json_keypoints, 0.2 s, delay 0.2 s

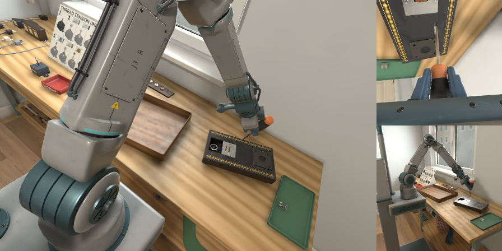R 605 -195 206, 46 -39 -79, 85 46 27, 27. Base. Camera 3 -196 662, 66 29 -69, 55 -81 18
{"arm": {"points": [549.5, -147.4, 300.8, 585.5, -205.4, 199.4, 625.0, -183.9, 211.8]}, "base": [0.0, 0.0, 0.000]}

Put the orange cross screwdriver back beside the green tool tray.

{"arm": {"points": [540.4, -204.8, 298.2, 584.2, -245.2, 193.6, 602.3, -241.1, 201.5]}, "base": [0.0, 0.0, 0.001]}
